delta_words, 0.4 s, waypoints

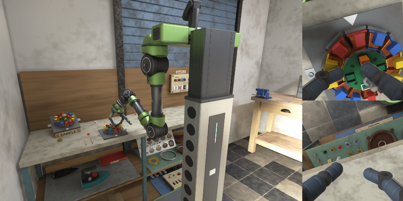R 534 421 1419, -1 100 0, -96 -1 -27, 66, tips 0 -21 146, 12 104 128, -12 21 147. L -259 441 1115, -15 99 -3, -97 -15 -18, 63, tips 0 19 145, 12 -104 128, -12 -18 147. Base. Camera 519, 0 23 97, 100 1 0

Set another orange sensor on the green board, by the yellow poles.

R up 1 close 1t500500500i500500500m500500500 L right 1 up 55 tipright 1 close 1t500500500i500498498m500500500 B500500500
